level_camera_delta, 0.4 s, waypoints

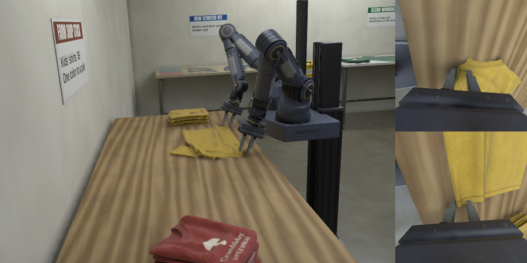R 135 559 2098, -36 93 -4, -93 -36 -9, 26. L 182 560 1648, -36 93 -4, -93 -36 -9, 26. Base. Camera 588, -1 27 96, 100 5 0

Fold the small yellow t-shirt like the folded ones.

R495459501501500491500 L494458501499504491500 B500500500
